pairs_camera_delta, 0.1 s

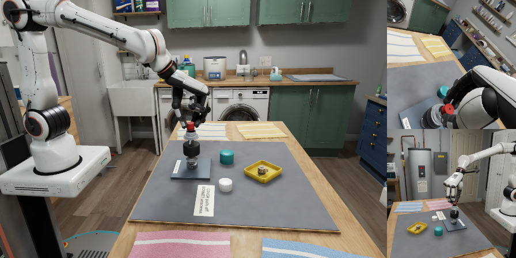R -10 -25 827, 3 94 35, 89 -18 41, 19, tips 21 44 176, 34 83 178, 9 84 178, -14 61 79, -31 60 72. Camera 1331, -3 -94 -35

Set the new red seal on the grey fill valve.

position x=+0 y=+8 z=+3 grip=-15 thumb thumb_x=+2 thumb_y=+13 thumb_z=-3 index index_x=-2 index_y=-8 index_z=-3 middle middle_x=+0 middle_y=-5 middle_z=-2 ring ring_x=+0 ring_y=+0 ring_z=+0 little little_x=+1 little_y=-1 little_z=+0
